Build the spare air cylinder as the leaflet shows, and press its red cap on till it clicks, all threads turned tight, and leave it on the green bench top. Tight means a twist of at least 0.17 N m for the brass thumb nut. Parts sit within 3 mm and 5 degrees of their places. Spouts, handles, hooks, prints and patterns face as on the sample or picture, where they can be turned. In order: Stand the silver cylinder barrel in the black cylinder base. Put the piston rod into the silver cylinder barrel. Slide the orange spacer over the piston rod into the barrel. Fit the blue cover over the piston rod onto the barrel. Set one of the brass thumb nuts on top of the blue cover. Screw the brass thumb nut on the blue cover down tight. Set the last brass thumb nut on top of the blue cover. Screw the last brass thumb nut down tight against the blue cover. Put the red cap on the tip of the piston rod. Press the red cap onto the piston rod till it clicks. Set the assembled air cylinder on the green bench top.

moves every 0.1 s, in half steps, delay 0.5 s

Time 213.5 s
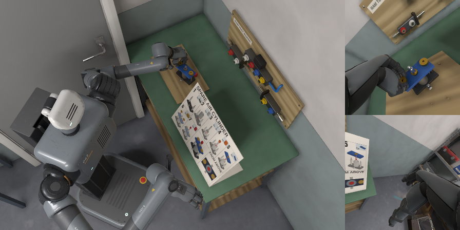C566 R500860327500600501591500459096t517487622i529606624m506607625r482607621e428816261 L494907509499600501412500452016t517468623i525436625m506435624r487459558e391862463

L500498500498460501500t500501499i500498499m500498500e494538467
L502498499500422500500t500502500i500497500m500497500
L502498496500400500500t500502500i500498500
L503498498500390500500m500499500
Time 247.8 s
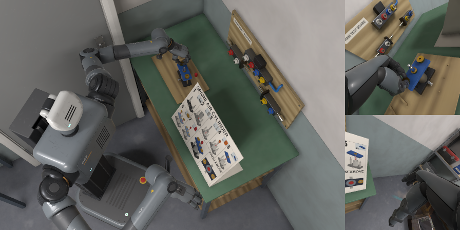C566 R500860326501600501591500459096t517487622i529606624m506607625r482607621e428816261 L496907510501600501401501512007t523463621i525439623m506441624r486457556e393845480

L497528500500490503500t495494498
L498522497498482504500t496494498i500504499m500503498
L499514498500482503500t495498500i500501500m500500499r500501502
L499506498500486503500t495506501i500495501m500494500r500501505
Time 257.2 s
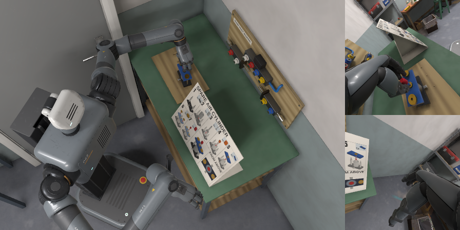C566 R500860327500600500591500459096t517487622i529606624m506607625r482607621e428816261 L499899500500600500453500588024t517473624i525433625m506433625r487459563e411842487

L502478499
L503482500
L503490500
L500496500
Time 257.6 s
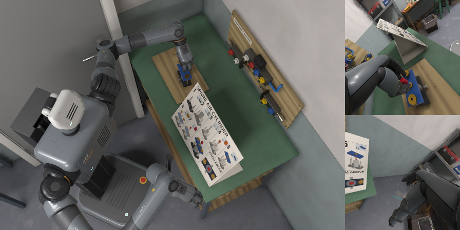C566 R501860327500600500591500459096t517487622i529606623m506607625r482607621e428816261 L499899500500600500453500588024t517474624i525433625m506433625r487460566e411842487

hold
Lt500494500i499506500m500505500
hold
Li499507500m500505500
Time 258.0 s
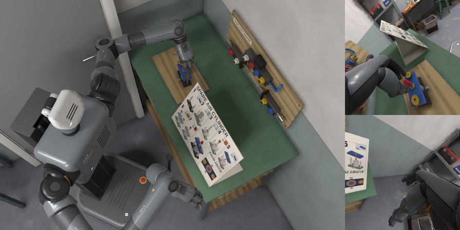C566 R500860327500600500591500459096t517487622i529606624m506607625r482607621e428816261 L499895500500600500453500588024t517474624i525433625m506433625r487460566e411841487

Lt500495500i499507500m500505500
Lt500495500i499507500m500505500
Lt500495500i499507499m500505500
Lt500495500i499506499m500506500
Lt500495500m500505500
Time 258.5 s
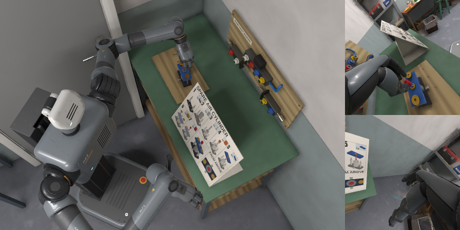C566 R500860327500600500591500459096t517487622i529606624m506607625r482607621e428816261 L499895500500600500453500588017t517470624i525437625m506436625r487460566e411840488

Lt500495500m500505500
Lt501491497i500505499m500504498r500500499
Lt502479491i499511496m500510495r500500497
Lt503477490i499513495m500510494
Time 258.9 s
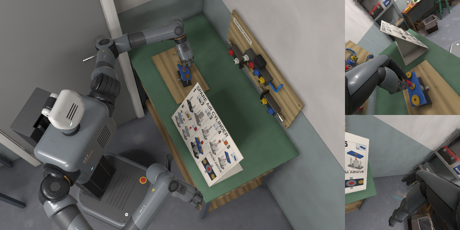C566 R501860327500600500591500459096t517487622i529606624m506607625r482607621e428816261 L499895500500600500453500588004t517464624i524445625m506442625r487460566e411840488

Lt502484494i499510496m500506497r500500497
L500506500t501493498i500505498m500502500r500500497
L500514500t500499499i500502499m500499501r500500497
L500522500t500499499m500499500r500500497e499502498
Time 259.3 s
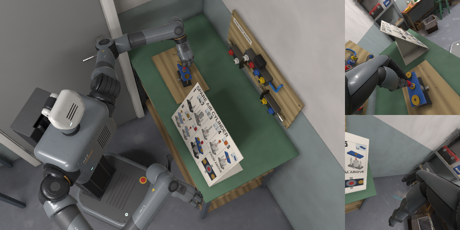C566 R501860327500600500591500459096t517487622i529606624m506607625r482607621e428816261 L499895500500600500453500588000t517459624i524448625m506448625r487460566e411840488

L498528501t502487495i499509497m500503498r500499498e499502498
L497530502t501492497i499506498m500501500r500499500
Lt501494499i500505499m500500501r500500502
Lr500500503
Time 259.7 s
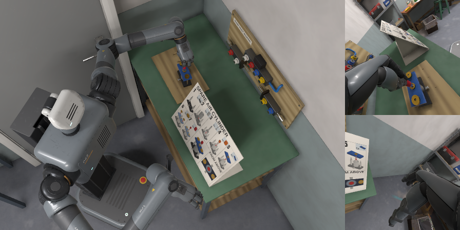C566 R500860327500600500591500459096t517487622i529606624m506607625r482607621e428816261 L499895500500600500453500588000t516457623i524448625m506450623r487460562e411841487

hold
hold
L498534501
L498538501
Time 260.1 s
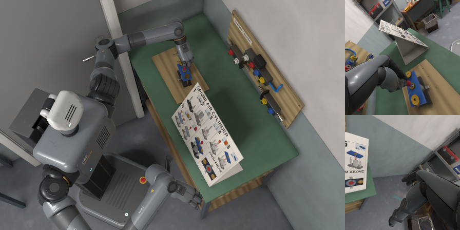C566 R500860326501600501591500459096t517487622i529606624m506607625r482607621e428816261 L499896500501600501453500588000t516458623i524449625m506451622r487459560e412840488

L497544502
L498548504
hold
L507508507498500501500
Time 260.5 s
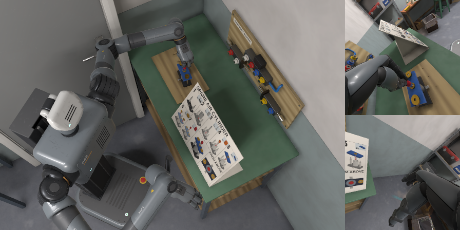C566 R500860326501600501591500459096t517487622i529606624m506607625r482607621e428816261 L500896500501600501453499588000t516458623i524449625m506451622r487459563e411840488

hold
Lt501495499i500503499r500501501
Lt501494498i500505498m500502499
L497510500t501497499i500503499m500501500
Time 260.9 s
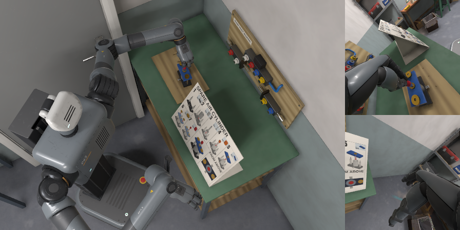C566 R499860326501600501591500459096t517487622i529606624m506607625r482607621e428816261 L500896500501600502453499588000t516458623i524449625m506451622r487459563e412841488

L501508502t501498499i500501499r500500501
L504500502t501496499i500501499r500500502
L502492503t501495499
R501502502 L500492503t501494499
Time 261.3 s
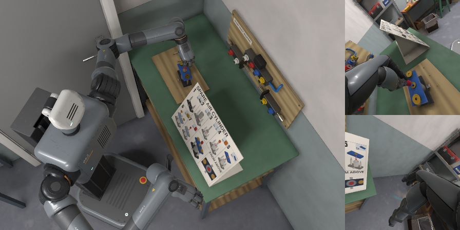C566 R500860327500600500591500459096t517487622i529606624m506607625r482607621e428816261 L501896500501600501453499588000t516458624i524449625m506450624r487459563e412840488

Lt501495499
Lt501497499i500499500m500499500
Lt501498500r500500501
R500500500 L502500499t501498499
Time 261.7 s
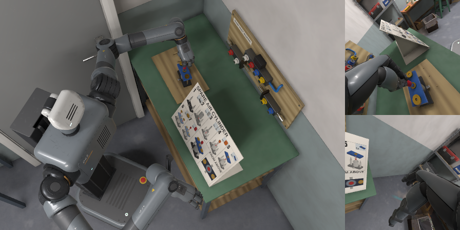C566 R500860327500600500591500459096t517487622i529606624m506607625r482607621e427816261 L501896500501600501453499588000t516460624i524450625m506450624r487460565e412840488

Lt501496499
Lt501497499
Lt501494498i500500499m500501499r500500499
Lt501496499i500499500m500501500
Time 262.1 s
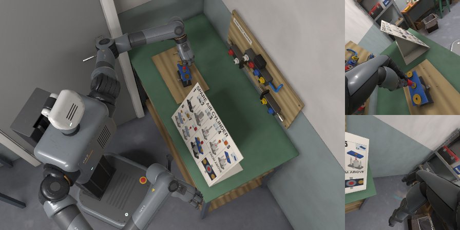C566 R500860327500600500591500459096t517487622i529606624m506607625r482607621e428816261 L500895500501600501453500588000t516460624i524450625m506450624r487460565e411840488

hold
Lt501497499
Lt501497499r500500501
Li500498500m500499500
Lm500499500
Lm500501500
Li500499500m500501500
hold
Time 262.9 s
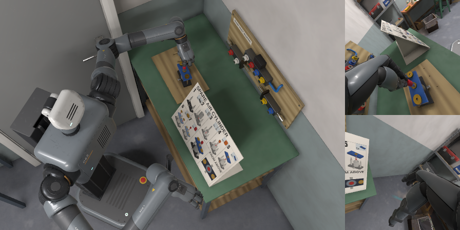C566 R501860327500600500591500459096t517487622i529606624m506607625r482607621e428816261 L500895500501600501453500588000t516460624i524450625m506450624r487460565e411840488

Li500498500
Li500498500
Li500498500
Li500498500
Li500498500
Li500498500
Lt500497499
hold
hold
Lt501497499
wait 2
Lt501498499i500496500m500499500
Lt500504500i501490502m500494501
Lt500512500i501485502m500487501
Lt500515500i502482501m500484500
Lt501511500
Li501492498
Li500496498
Li500499499
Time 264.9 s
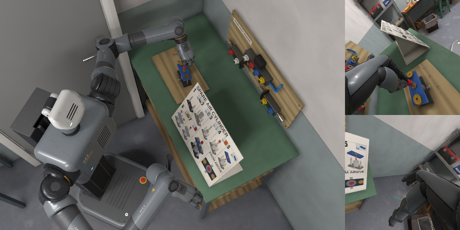C566 R501860327500600500591500459096t517487622i529606624m506607625r482607621e428816261 L500895500501600501453500588000t516462624i524447626m506446625r487460566e411840488

hold
Lt500499500i500501500
L497502500
L493510500498500501500
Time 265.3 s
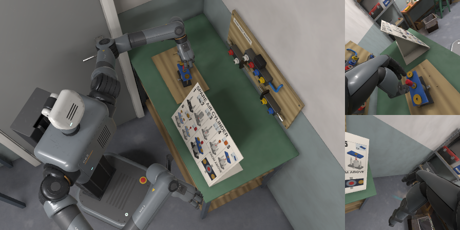C566 R501860327500600500591500459096t517487622i529606624m506607625r482607621e428816261 L500895500501600501453500588026t516475624i525432626m506432625r487460566e411840488

L490518500
L494524499
L497522500
L500512500
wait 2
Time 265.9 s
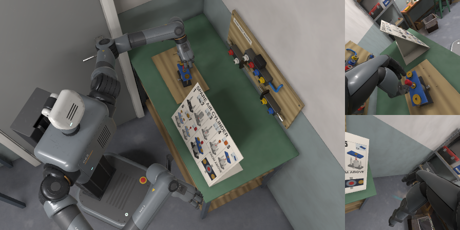C566 R501860327500600500591500459096t517487622i529606624m506607625r482607621e428816261 L500896500501600501453500588026t517474624i525432625m506432625r487460566e411840488

Lt500495500i499506500m500504500
Lm500505500
Lt500495500i499506500m500505500
Lt500495500i499506500m500505500
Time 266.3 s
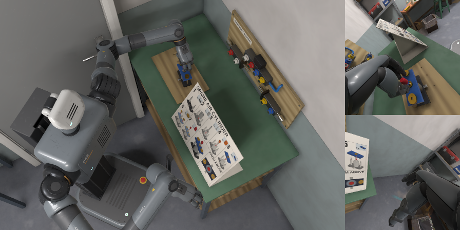C566 R501860327500600500591500459096t517487622i529606624m506607625r482607621e428816261 L499900500500600500453500588026t517474624i525432625m506432625r487460566e411842487

Lt500496500m500505500
Lt500495500m500505500
Lt501495499i500504499m500502499
Lt501489496i500506497m500504497r500500498
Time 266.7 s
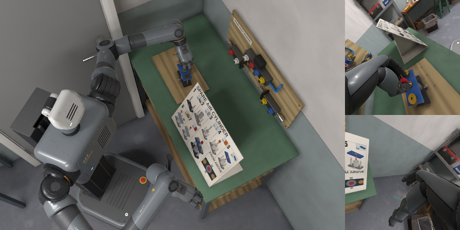C566 R501860327500600500591500459096t517487622i529606624m506607625r482607621e428816261 L499900500500600500453500588017t517470624i525437625m506436625r487460566e411842487

Lt502485495i499508497m500505497r500500497
Lm500506497
Lt502486495i499508497r500500497
Lr500500497
hold
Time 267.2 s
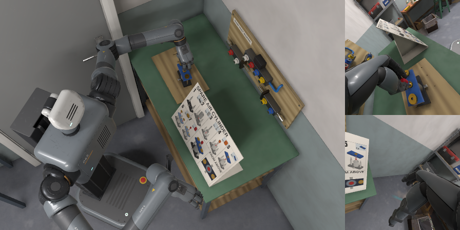C566 R501860327500600500591500459096t517487622i529606624m506607625r482607621e428816261 L499900500500600500453500588011t517468624i525441625m506440625r487460566e411842487

Lr500500497
hold
L498498501
Lr500499498
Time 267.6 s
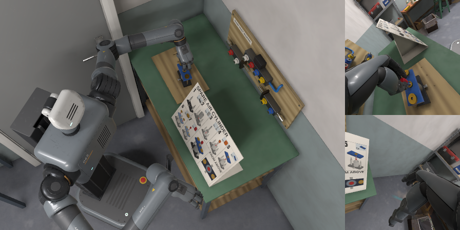C566 R501860327500600500591500459096t517487622i529606624m506607625r482607621e428816261 L499900500500600500453500588009t517466623i525441625m506440624r487460562e411842487

hold
hold
L500496500r500499499
L500494500
L500492500
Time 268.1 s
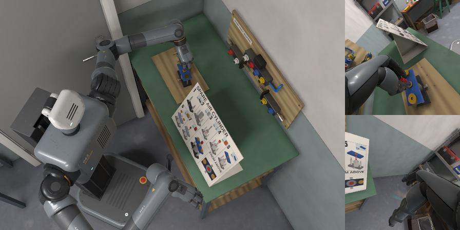C566 R501860327500600500591500459096t517487622i529606624m506607625r482607621e428816261 L499900500500600500453500588009t517466623i525441625m506440624r487460559e411842487

L498492501
hold
hold
L500498500
hold
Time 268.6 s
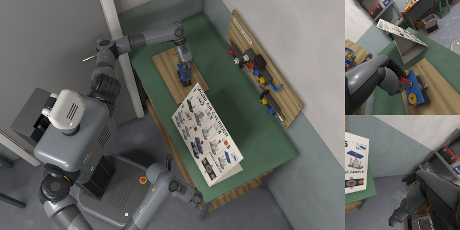C566 R501860327500600500591500459096t517487622i529606624m506607625r482607621e428816261 L499899500500600500453500588009t517466623i525441625m506440624r487458557e411842487

hold
L500494500
L500492500
hold
hold
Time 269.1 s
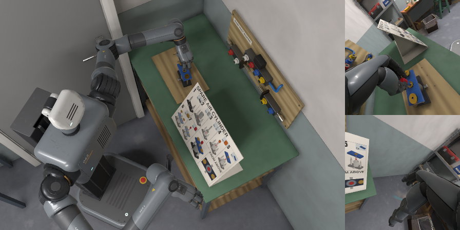C566 R501861327500600500591500459096t517487622i529606624m506607625r482607621e428816261 L499898500500600500453500588009t517466623i525441625m506440624r487458557e411841487

hold
L499504498
L499510498
L498514501
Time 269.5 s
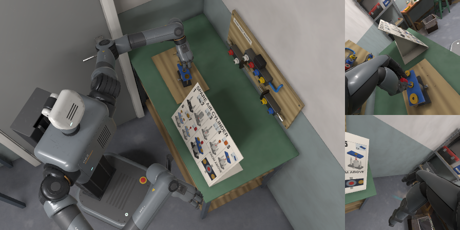C566 R501861327500600500591500459096t517487622i529606624m506607625r482607621e428816261 L499898500500600500453500588009t517466623i525441625m506440624r487458557e411841487

L498512501
hold
L500502500
hold
hold
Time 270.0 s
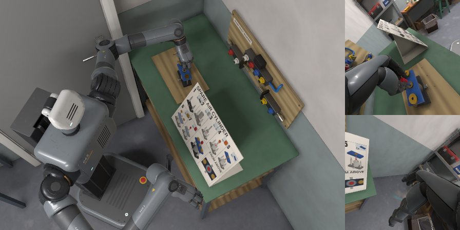C566 R501860327500600500591500459096t517487622i529606624m506607625r482607621e428816261 L499899500500600500453500588009t517466623i525441625m506440624r487458557e411842487

L498500501t501490497i500506498m500505498r500499500
L498498501t500497499i500502499m500502499r500499500
Lt500501500i500499500m500499500r500501500
Lt500501500i500499500m500499500r500501500
Lt500502500i500498500m500498500
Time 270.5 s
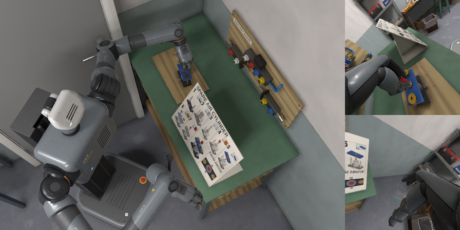C566 R500861327500600500591500459096t517487622i529606624m506607625r482607621e428816261 L499900500501600500453500588009t517466623i525441624m506440624r487458557e411842487

L500500500500498500500t500502500i500498500m500498500
L500500500500484500500t500506500i501493500m500494500r500500502
L500500503500468500500t500511500i501487500m500488500r500501505
L498500504500458500500t500515500i502484500m500485500r500501505e463500492
L498500504500452500500t500518500i502483500m500483500r500501506
L497500502499450498500t500515500i501486500m500487500r500501505
L500500503499450498500m500492500
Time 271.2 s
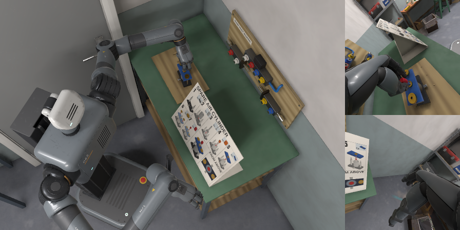C566 R501860327500600500591500459096t517487622i529606624m506607625r482607621e428816261 L499900500500600500453500588015t516469623i525438625m506437624r487458557e411842487

L498502504500452500500r500500502
L498502504500452500500
L498504504499450498500
L497508507497450500500
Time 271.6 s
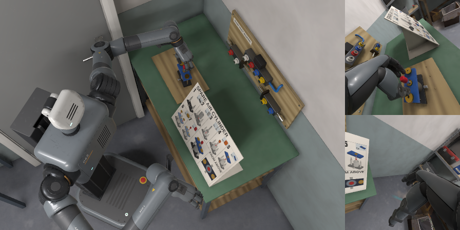C566 R501860327500600500591500459096t517487622i529606624m506607625r482607621e428816261 L499900501500600500429499571046t516484623i526422625m506421624r487459562e404843485

L496510508496450501500
L497512510494450499500
L497514510494452499500
L496512508494452499500
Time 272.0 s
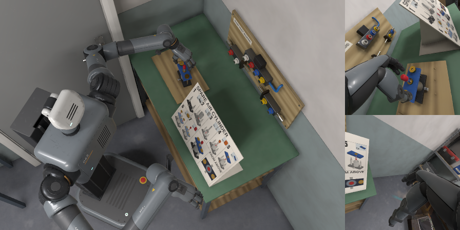C566 R501860327500600500591500459096t517487622i529606624m506607625r482607621e428816261 L499900502500600500408500540063t516493623i527413625m506414624r487460566e395844482

L496510508494458499500
L496510505496466501500
L500506503498480501500
hold
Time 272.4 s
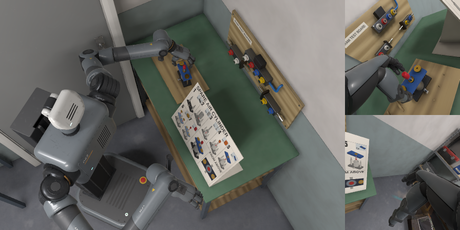C566 R501860327500600500591500459096t517487622i529606624m506607625r482607621e428816261 L498902504500600497400500502064t516493623i527413625m506413624r487460566e390847477

hold
hold
hold
hold
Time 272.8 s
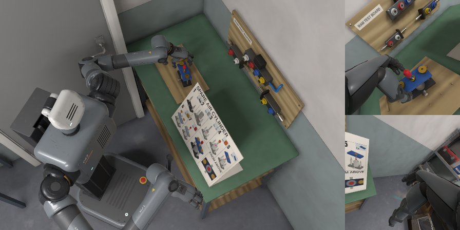C566 R500860327500600500591500459096t517487622i529606624m506607625r482607621e428816261 L498905505502600493404500471064t516493623i527413625m506413624r487460566e389854471

hold
L502512499
L503526498500498500500
L503534498
L502534499t500495500i500502500m500503500
L500520500t500490500i499508500m500508500
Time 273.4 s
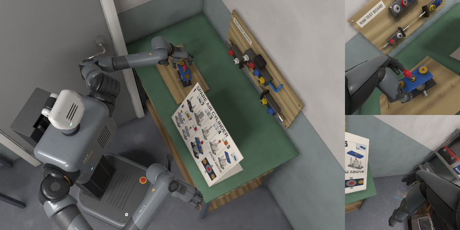C566 R501860327500600500591500459096t517487622i529606624m506607625r482607621e428816261 L498905505502600494405500468064t516493623i527413625m506413624r487460566e389854471

L500506500t500487500i499511500m500512500
Lt500488500i499512500m500512500
Lt501498500i500501500m500501500
Lt502486498i500505499m500506498r500500498
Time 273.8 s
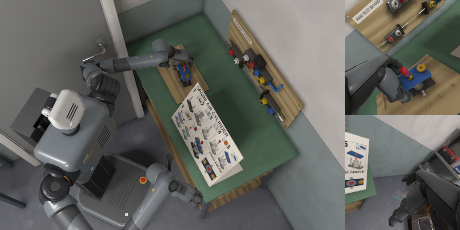C566 R501860327500600500591500459096t517487622i529606624m506607625r482607621e428816261 L498910505502600493405500468064t516493623i527413625m506414624r487460566e390856470

Lt503472493i499512498m500512496r500500497
Lt503465489i499517496m500517494
Lt503467490r500500497
Lt504464489i498521496m500521494r500500497
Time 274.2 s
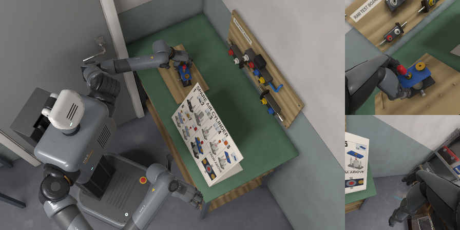C566 R501861327500600500591500459096t517487622i529606624m506607625r482607621e428816261 L499912505502600494405500468045t516484624i526422625m506422625r487460566e391857469

Lt504464488
Lm500520494r500500497
Lt504464488i499519496
Lt504466489i499518496m500518494r500499497
L500488500t503467490i499517496m500517495
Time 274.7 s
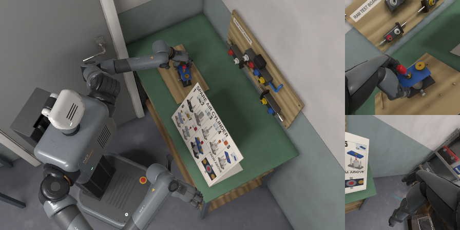C566 R501860327500600500591500459096t517487622i529606624m506607625r482607621e428816261 L498912505502600494405500468042t516481623i526422624m506422624r487460563e391857469

L500474500t503469491r500499498
L500466500i499516497m500516495r500499499
L499466498t503470492r500499499
L499474498t503471492i499515497m500515496r500499499
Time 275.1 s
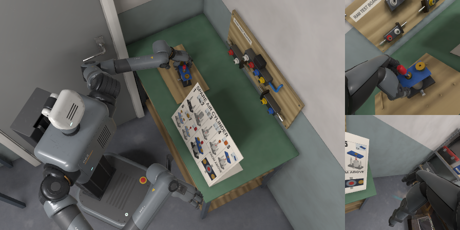C566 R501860327500600500591500459096t517487622i529606624m506607625r482607621e428816261 L498912505502600494405500468042t516481623i526423625m506423624r487460559e391857469

L500482497t503472492
Li499514497
L500492500t503472493
hold
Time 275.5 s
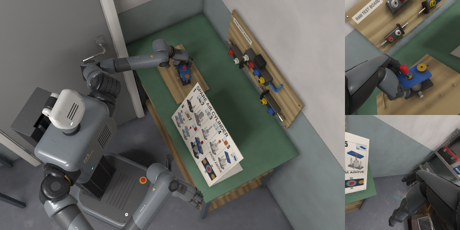C566 R501861327500600500591500459096t517487622i529606624m506607625r482607621e428816261 L498909505502600494405499468042t516481624i526423625m506423624r487458557e390856470

hold
hold
L499494498499500498500
Lt504471492
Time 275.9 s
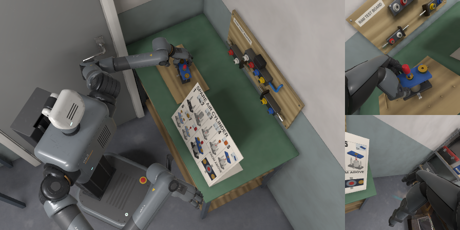C566 R501860327500600500591500459096t517487622i529606624m506607625r482607621e428816261 L498906505502600494405500468042t516482624i526423625m506423624r486457556e390855470

hold
L499492498t504469491i499515497
L499486498t504468491m500516496
L499480498
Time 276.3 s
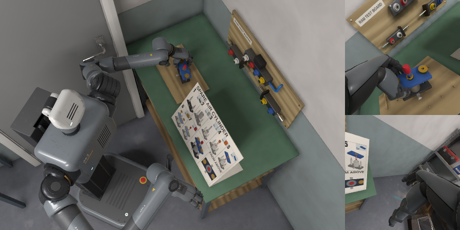C566 R501860327500600500591500459096t517487622i529606624m506607625r482607621e428816261 L498906505502600494405500468042t516482624i526424625m506423624r486457556e390855470

L499478498
L499478498t504469491
hold
hold
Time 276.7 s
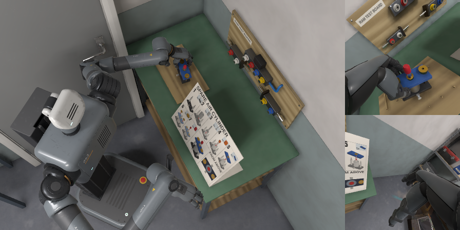C566 R501861327500600500591500459096t517487622i529606624m506607625r482607621e428816261 L499906505502600494405500468042t516482624i526424625m506423624r486457556e390855470

hold
hold
hold
hold
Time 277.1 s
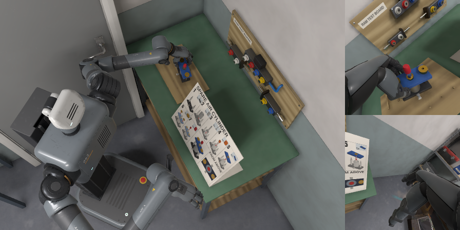C566 R501861327500600500591500459096t517487622i529606624m506607625r482607621e428816261 L498903505502600494405500468042t516482624i526424625m506424625r486457556e389854471

hold
L511492519500498500500
L525492539500496500500
L536494553499494498500t503470492m500515496
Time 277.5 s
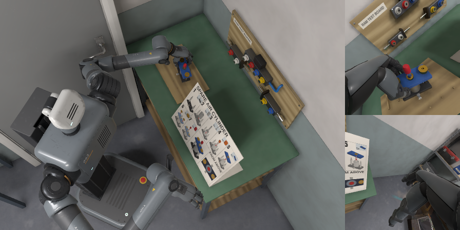C566 R501861327500600500591500459096t517487622i529606624m506607625r482607621e428816261 L498903505502600494405500468042t516482624i526424625m506424625r486457556e389854471

L538496559499492498500
L537492562502492499500
L536490560502494499500
L538492559500494497500i499514498m500514496
L538492559500494497500
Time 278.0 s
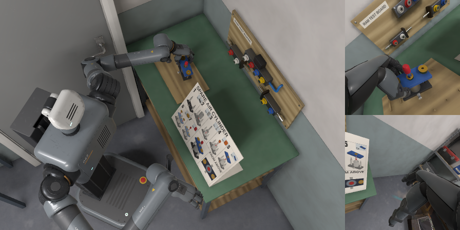C566 R501860327500600500591500459096t517487622i529606624m506607625r482607621e428816261 L501902509502600494406500466042t516482624i526424625m506424625r486457556e393854473

L538492559502494499500
L538494559502492499500t503472492i499514497
L533498553t503472493
L526504543502494499500t503473493i499513497
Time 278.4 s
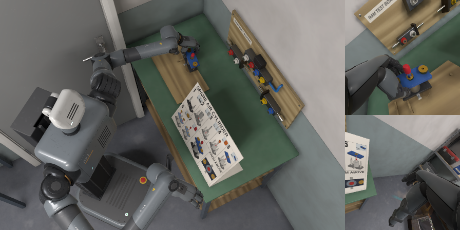C566 R501861327500600500591500459096t517487622i529606624m506607625r482607621e428816261 L510903522503600494408500462042t516482624i526424625m506424625r486457556e404854478

L516514526m500513496
L505520511
L500512500
Lt504471492m500514496
